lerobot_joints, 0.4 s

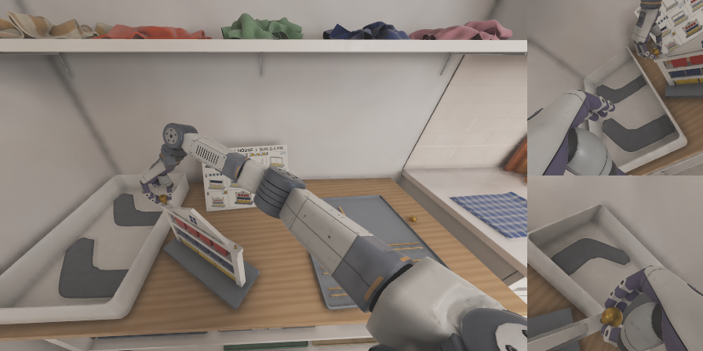R joints 82 -5 -59 41 85 -76 -40, 654 116 253, -1 0 -100, 16 99 0, 19, tips 14 31 125, 23 63 125, 6 65 125, -10 43 56, -22 41 51. L joints 88 82 -44 121 97 -94 25, 414 347 429, 0 0 -100, -97 26 0, 96, tips 15 12 123, 21 -106 124, 4 -106 125, -13 -107 122, -28 -104 102. Torso joints 765. Base. Head -22 35. Camera 132 -32 644, 76 -30 -57, -37 -93 0
{"right_j1.pos": 82.4, "right_j2.pos": -4.8, "right_j3.pos": -59.5, "right_j4.pos": 41.4, "right_j5.pos": 85.2, "right_j6.pos": -76.0, "right_j7.pos": -40.3, "right_grip.pos": 19, "right_thumb_x.pos": 14.1, "right_thumb_y.pos": 30.6, "right_thumb_z.pos": 124.5, "right_index_x.pos": 23.4, "right_index_y.pos": 63.2, "right_index_z.pos": 125.4, "right_middle_x.pos": 5.9, "right_middle_y.pos": 64.9, "right_middle_z.pos": 125.1, "right_ring_x.pos": -10.0, "right_ring_y.pos": 43.0, "right_ring_z.pos": 55.9, "right_little_x.pos": -21.8, "right_little_y.pos": 41.4, "right_little_z.pos": 51.2, "left_j1.pos": 87.7, "left_j2.pos": 82.1, "left_j3.pos": -44.3, "left_j4.pos": 120.7, "left_j5.pos": 96.6, "left_j6.pos": -93.5, "left_j7.pos": 25.0, "left_grip.pos": 100, "left_thumb_x.pos": 15.1, "left_thumb_y.pos": 12.0, "left_thumb_z.pos": 123.1, "left_index_x.pos": 21.1, "left_index_y.pos": -105.7, "left_index_z.pos": 124.2, "left_middle_x.pos": 4.0, "left_middle_y.pos": -106.2, "left_middle_z.pos": 125.3, "left_ring_x.pos": -12.5, "left_ring_y.pos": -106.9, "left_ring_z.pos": 121.5, "left_little_x.pos": -28.1, "left_little_y.pos": -104.4, "left_little_z.pos": 102.2, "t1.pos": 765.2, "forward.pos": 0.0, "left.pos": 0.0, "turn_left.pos": 0.0, "pan.pos": -21.6, "tilt.pos": 35.1}

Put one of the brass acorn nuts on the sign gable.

{"right_j1.pos": 83.1, "right_j2.pos": -4.4, "right_j3.pos": -64.1, "right_j4.pos": 40.2, "right_j5.pos": 90.0, "right_j6.pos": -73.9, "right_j7.pos": -41.4, "right_grip.pos": 4, "right_thumb_x.pos": 14.0, "right_thumb_y.pos": 41.5, "right_thumb_z.pos": 121.6, "right_index_x.pos": 22.7, "right_index_y.pos": 58.5, "right_index_z.pos": 124.1, "right_middle_x.pos": 6.5, "right_middle_y.pos": 58.8, "right_middle_z.pos": 123.2, "right_ring_x.pos": -10.1, "right_ring_y.pos": 43.3, "right_ring_z.pos": 55.7, "right_little_x.pos": -21.4, "right_little_y.pos": 41.4, "right_little_z.pos": 51.2, "left_j1.pos": 87.6, "left_j2.pos": 82.2, "left_j3.pos": -44.4, "left_j4.pos": 120.8, "left_j5.pos": 96.6, "left_j6.pos": -93.4, "left_j7.pos": 25.0, "left_grip.pos": 100, "left_thumb_x.pos": 15.1, "left_thumb_y.pos": 12.0, "left_thumb_z.pos": 123.1, "left_index_x.pos": 21.1, "left_index_y.pos": -105.7, "left_index_z.pos": 124.2, "left_middle_x.pos": 4.0, "left_middle_y.pos": -106.2, "left_middle_z.pos": 125.3, "left_ring_x.pos": -12.5, "left_ring_y.pos": -106.9, "left_ring_z.pos": 121.5, "left_little_x.pos": -28.1, "left_little_y.pos": -104.4, "left_little_z.pos": 102.2, "t1.pos": 765.6, "forward.pos": 0.0, "left.pos": 0.0, "turn_left.pos": 0.0, "pan.pos": -21.6, "tilt.pos": 35.1}
